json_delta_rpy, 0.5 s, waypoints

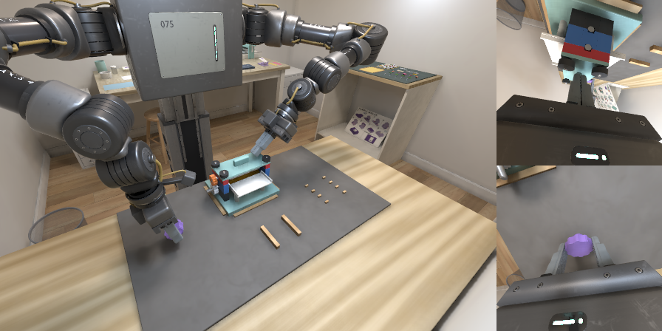R 499 -215 57, -1 20 -98, 100 4 0, 46. L 407 67 134, 3 -74 -67, 100 4 0, 0. Base. Camera 880 -238 497, -69 41 -59, 50 87 1

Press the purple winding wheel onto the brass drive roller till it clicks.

{"right": {"position": {"x": -61.7, "y": 60.5, "z": 1.5}, "rotation": {"roll": 41.5, "pitch": 1.6, "yaw": 0.7}, "grip": 0.32}, "left": {"position": {"x": -0.1, "y": 0.4, "z": -0.1}, "grip": 0.05}}
